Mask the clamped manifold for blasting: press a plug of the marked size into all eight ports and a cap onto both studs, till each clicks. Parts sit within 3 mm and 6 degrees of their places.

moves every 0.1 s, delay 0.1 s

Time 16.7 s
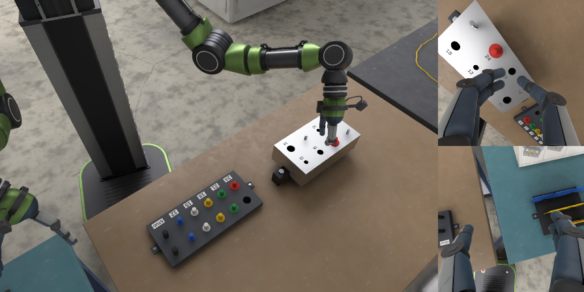C552 R398673315519585450411494455126t500425646i512574647m488574647e344661408 L571682400516599493488495401019t500519645i512482647m488482647e488650456

L443501471487506482500
L442504469487506484500
L441506467489507489500
L441508466491507494500
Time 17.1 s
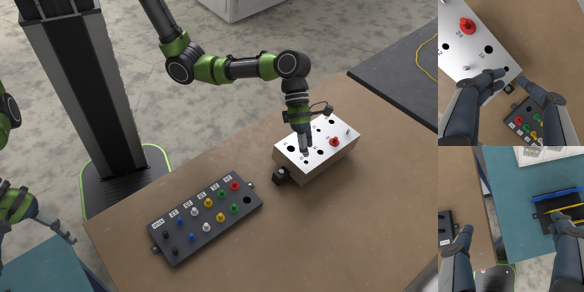C552 R398673315519585450411494455126t500425646i512574647m488574647e344661408 L553683390532592478480484403019t500519645i512483647m488482647e467661460

L441509466494508498500
L441511466496508501500
L442512466500508504500
L443513466504508508500
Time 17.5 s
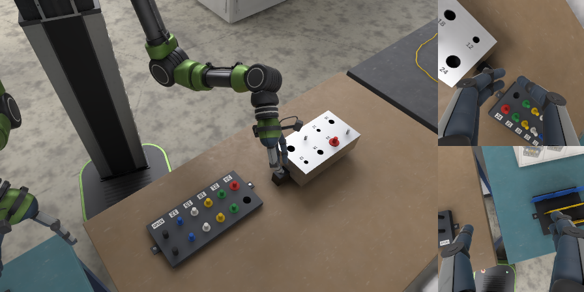C552 R398673315519585450411494455126t500425646i512574647m488574647e344661408 L534687378530591471471480406019t500519645i512483647m488482647e457665462

L445514466508507511500
L446515466512507514500
L448516467515506515500
L449518468517506515500
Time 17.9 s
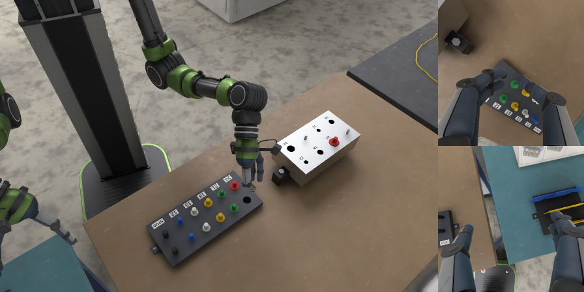C552 R398673315519585450411494455126t500425646i512574647m488574647e344661408 L516692367515597480466486407019t500519645i512483647m488482647e457664456

L450522469517505513500
L452525470515505511500
L462527477511504508500
L475525486
